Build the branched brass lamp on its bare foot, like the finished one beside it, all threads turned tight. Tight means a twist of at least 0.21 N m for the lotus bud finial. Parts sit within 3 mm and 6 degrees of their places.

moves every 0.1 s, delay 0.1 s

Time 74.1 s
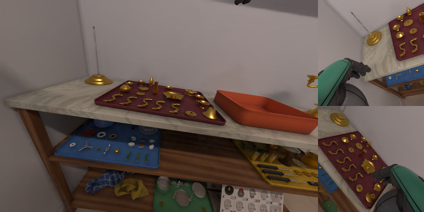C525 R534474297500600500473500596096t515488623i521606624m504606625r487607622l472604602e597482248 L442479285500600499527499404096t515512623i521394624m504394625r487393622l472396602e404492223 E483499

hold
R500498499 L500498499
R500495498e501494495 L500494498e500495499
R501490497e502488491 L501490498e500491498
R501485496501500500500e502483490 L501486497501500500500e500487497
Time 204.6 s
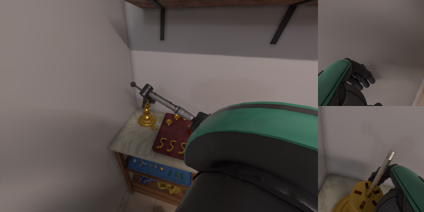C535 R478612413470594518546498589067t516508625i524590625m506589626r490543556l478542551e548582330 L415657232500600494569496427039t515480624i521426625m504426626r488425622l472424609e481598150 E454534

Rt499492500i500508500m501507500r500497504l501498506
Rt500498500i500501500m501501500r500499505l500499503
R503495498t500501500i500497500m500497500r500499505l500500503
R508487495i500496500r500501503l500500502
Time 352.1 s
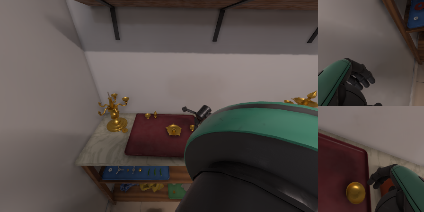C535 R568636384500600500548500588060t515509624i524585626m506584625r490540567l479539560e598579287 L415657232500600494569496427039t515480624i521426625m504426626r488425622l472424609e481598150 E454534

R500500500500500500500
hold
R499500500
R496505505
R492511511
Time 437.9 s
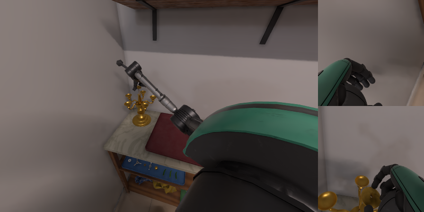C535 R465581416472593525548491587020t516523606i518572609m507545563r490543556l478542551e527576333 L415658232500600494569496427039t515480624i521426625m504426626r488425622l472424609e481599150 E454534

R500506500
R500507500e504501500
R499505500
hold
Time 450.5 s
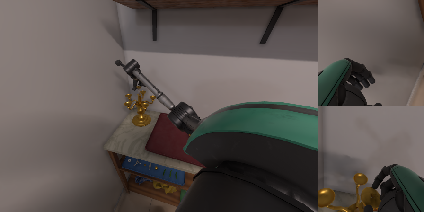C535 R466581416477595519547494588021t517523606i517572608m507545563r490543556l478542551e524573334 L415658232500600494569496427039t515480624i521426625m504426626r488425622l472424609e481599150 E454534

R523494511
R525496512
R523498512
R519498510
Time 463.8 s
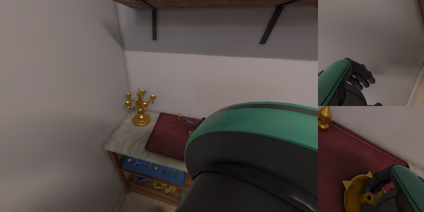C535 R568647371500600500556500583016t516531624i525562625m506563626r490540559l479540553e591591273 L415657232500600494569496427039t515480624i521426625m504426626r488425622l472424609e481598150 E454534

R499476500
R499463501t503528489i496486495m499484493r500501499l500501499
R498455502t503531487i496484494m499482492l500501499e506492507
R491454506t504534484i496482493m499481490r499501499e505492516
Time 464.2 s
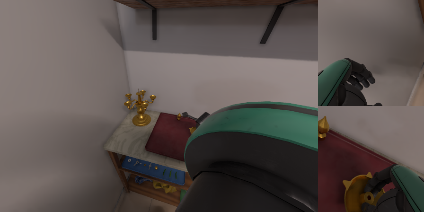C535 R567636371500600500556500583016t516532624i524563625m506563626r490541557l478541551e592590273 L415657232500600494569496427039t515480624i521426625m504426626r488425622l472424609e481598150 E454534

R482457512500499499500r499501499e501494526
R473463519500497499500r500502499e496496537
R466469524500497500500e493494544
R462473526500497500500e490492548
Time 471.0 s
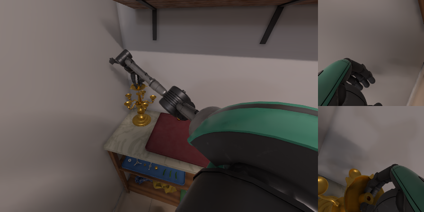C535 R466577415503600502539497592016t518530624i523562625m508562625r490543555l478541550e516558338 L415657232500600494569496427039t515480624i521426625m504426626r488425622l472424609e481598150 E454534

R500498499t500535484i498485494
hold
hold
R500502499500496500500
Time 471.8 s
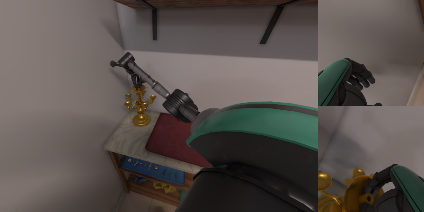C535 R466580415503600502527497596016t517530624i524561625m508562625r490543555l478541550e519561338 L415657232500600494569496427039t515480624i521426625m504426626r488425622l472424609e481598150 E454534

R500506499500493500500
R500506499
R501506499500499500500
Ri498487495
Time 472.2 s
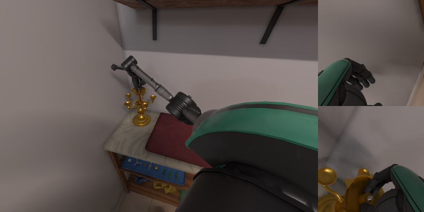C535 R466584415502600502518497598016t517531624i524561625m508562625r490543555l478541550e523564338 L415657232500600494569496427039t515480624i521426625m504426626r488425622l472424609e481598150 E454534

hold
R500499499
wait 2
R500499499500502500500
R500499500500504500500
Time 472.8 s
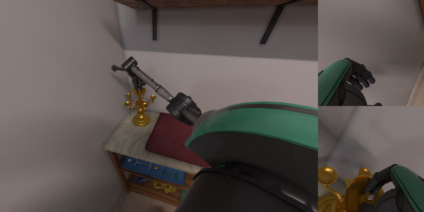C535 R466584415502600502518497598016t517531624i525561625m508562625r490543555l478541550e523564338 L415657232500600494569496427039t515480624i521426625m504426626r488425622l472424609e481598150 E454534

R500499500500504500500
hold
R500499499
hold
R500500499t501527489i498491497m498485493
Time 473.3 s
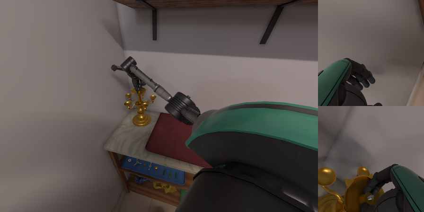C535 R466584415502600502523497597016t517531624i525561625m508562625r490543555l478541550e522564337 L415657232500600494569496427039t515480624i521426625m504426626r488425622l472424609e481598150 E454534

Rt500510497i499497499m499495498
Rt500499500i500501500m500501500
Ri500501500
Rt500498500i500501500m500501500
Rt500498500i500502500m500502500
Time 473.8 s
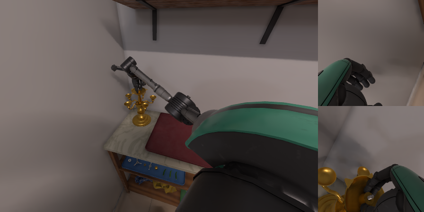C535 R466584415502600502523497597020t517529624i525563625m508564626r490543555l478541550e522564338 L415657232500600494569496427039t515480624i521426625m504426626r488425622l472424609e481598150 E454534

Rt499495500i500505500m500505500r500499501l500499501
Rt499493500i499509500m499508499r500499502l500499503
Rt498493500i499506500m499506499r500498506l501498506
Rm499503500r500499504
Rt498496500m499500500r500498506
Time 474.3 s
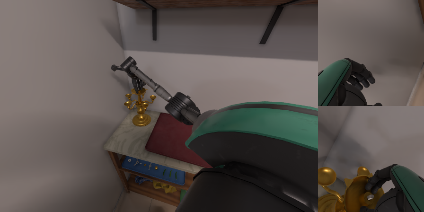C535 R466584415502600502523497597033t516523624i524571625m507572625r490542559l478540554e522564338 L415657232500600494569496427039t515480624i521426625m504426626r488425622l472424609e481598150 E454534

Rr500499505l500500502
Rt499497501r500499503
Rt499497501r500500502l500500502
hold
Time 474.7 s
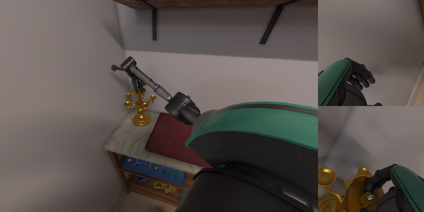C535 R466584415502600502523497597035t515522624i524571625m506572625r490540565l478539558e522564338 L415657232500600494569496427039t515480624i521426625m504426626r488425622l472424609e481598150 E454534

R500501500l501500502
R500499500t500494500i500504500m500503500
R500489499t500491500i500506500m500505500
R502478497t500491500
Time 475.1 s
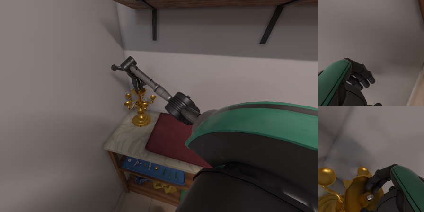C535 R466584415502600502523497597037t514520624i524572625m506573625r490540566l479539560e522564338 L415657232500600494569496427039t515480624i521426625m504426626r488425622l472424609e481598150 E454534

R508470488t500498500
R517472478500501501500t501502500
R529490479499504502500e530508502
R540510487497508503500
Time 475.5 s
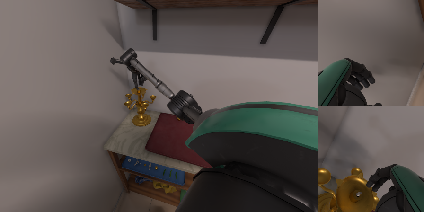C535 R469574410502600503523497597048t515514624i524577625m506577625r490540566l479539560e525563339 L415658232500600494569496427039t515480624i521426625m504426626r488425622l472424609e482598150 E454534

R544525495497511503500t500501500
R544532500497512503500
R543534502496512504500
R542533502496512504500
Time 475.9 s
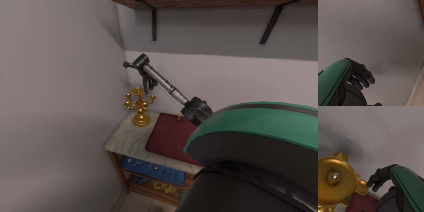C535 R486582407497600499537502593047t515516624i524577625m506577625r490540566l479539560e540570337 L415658232500600494569496427039t515480624i521426625m504426626r488425622l472424609e481599150 E454534

R542533502497512503500
R543534502497512503500
R543534502497512504500
R542534502497513504500
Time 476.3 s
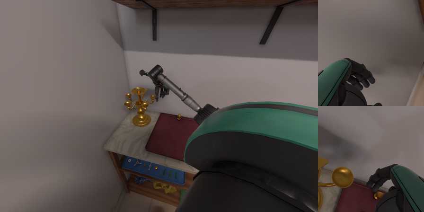C535 R504597408491599496552509585047t515516624i524577625m506577625r490540566l479539560e554575333 L415658232500600494569496427039t515480624i521426625m504426626r488425622l472424609e481599150 E454534

R542534502497513503500
R542534502498512503500
R542533502498512504500e522504487
R542533502497512504500
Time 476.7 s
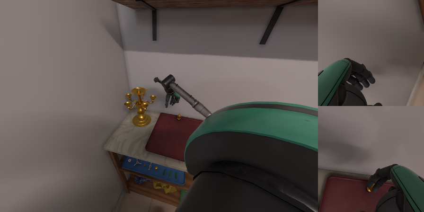C535 R522611409484599494566515573047t515516624i524577625m506577625r490540566l479539560e564579327 L415658232500600494569496427039t515480624i521426625m504426626r488425622l472424609e481599150 E454534

R541532502497511503500
R538531501498511503500
R531525501498509502500
R522517501498506501500
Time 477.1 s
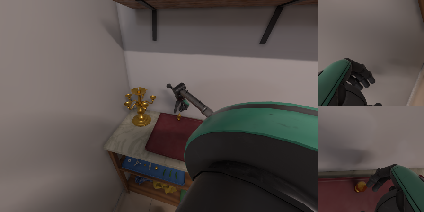C535 R539625410477597493577522560047t515516624i524577625m506577625r490540566l479539560e570581322 L415658232500600494569496427039t515480624i521426625m504426626r488425622l472424609e481599150 E454534

R511509500499503501500
R503503500
R500500500
hold
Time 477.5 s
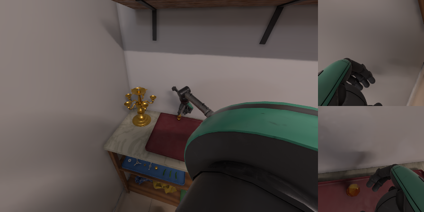C535 R545630410475597493580525555047t515516624i524577625m506577625r490540566l479539560e571582320 L415658232500600494569496427039t515480624i521426625m504426626r488425622l472424609e481599150 E454534

hold
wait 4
R497508510
R495517518501501500500
R495519517
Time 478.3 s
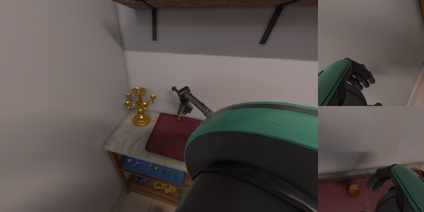C535 R545631412475597493580525555047t515516624i524577625m506577625r490540566l479539560e570582322 L415658232500600494569496427039t515480624i521426625m504426626r488425622l472424609e481599150 E454534

R496518511
R498516505
R500513501
R501507500
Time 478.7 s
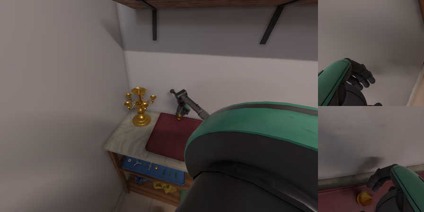C535 R543639416475597494580524555047t515516624i524577625m506577625r490540566l479539560e563582324 L415658232500600494569496427039t515480624i521426625m504426626r488425622l472424609e481598150 E454534

hold
hold
Rt500503500i500498500m500498500
Rt500505500i500495500m500496500
Rt500505500m500496500
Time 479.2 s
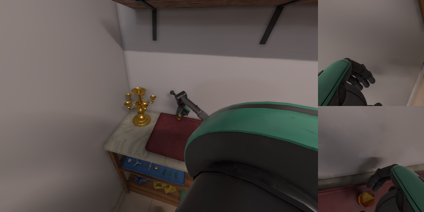C535 R543641417475597494580524555046t515516624i524577625m506577625r490540566l479539560e563583324 L415658232500600494569496427039t515480624i521426625m504426626r488425622l472424609e481599150 E454534

Rt500505500i500495500m500496500
Rt500504500i500496500m500496500
Rt500504500i500495500m500496500
Rt500504500i500496500m500496500
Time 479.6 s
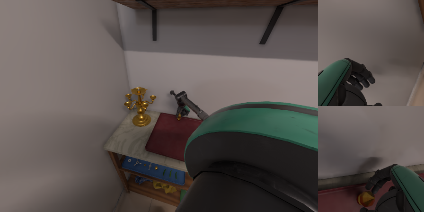C535 R543641417475597494580524555033t515523624i524571625m506571625r490540566l479539560e563583324 L415658232500600494569496427039t515480624i521426625m504426626r488425622l472424609e481599150 E454534

Rt500504500i500495500m500496500
Rt500505500i500501500m500495500
Rt500504499i499499500m500499500
Rt501510497i499495498m500497498r500500498l500500498
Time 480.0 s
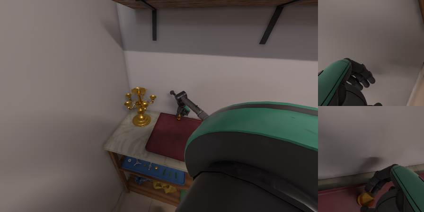C535 R543641417475597494580524555027t515525625i524567626m506567625r490540566l479539560e563583324 L415658232500600494569496427039t515480624i521426625m504426626r488425622l472424609e481599150 E454534

Rt501512497i499494499m500496498r500500497l500500497
Rm500495498
Rt500512497i499494499m500494498r500500497l501500497
R500500500r500500497
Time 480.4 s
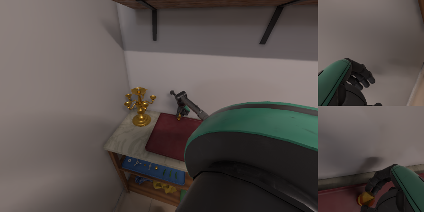C535 R543641417475597494580524555025t515527624i524567625m506567625r491540563l479539557e563583324 L415658232500600494569496427039t515480624i521426625m504426626r488425622l472424609e481599150 E454534

Rt501512497l501501498
Ri499494498r499500497l500500498
R500498500t502513497i499493498l500500498
R500488500m499493498r500501497l500500498
